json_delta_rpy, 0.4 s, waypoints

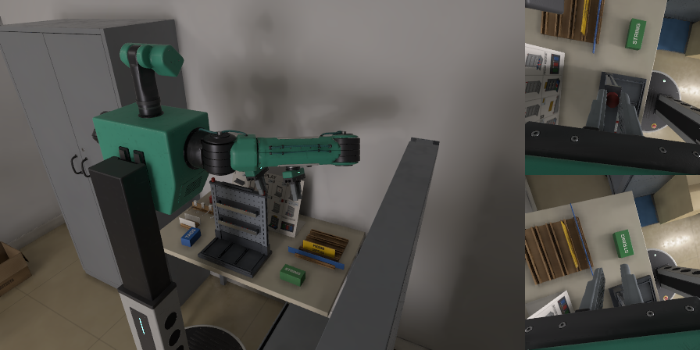R 458 -345 350, -27 -30 -92, -96 11 25, 22. L 412 -202 371, 0 -27 -96, -100 1 0, 17. Base. Camera -706 -856 1149, 76 44 -48, 49 -87 -4

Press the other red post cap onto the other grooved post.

{"right": {"position": {"x": -0.7, "y": 0.3, "z": 0.6}, "rotation": {"roll": -0.1, "pitch": 0.0, "yaw": 0.0}}, "left": {"position": {"x": -0.8, "y": 0.5, "z": 1.0}, "rotation": {"roll": 0.1, "pitch": 0.0, "yaw": 0.0}, "grip": 0.27}}
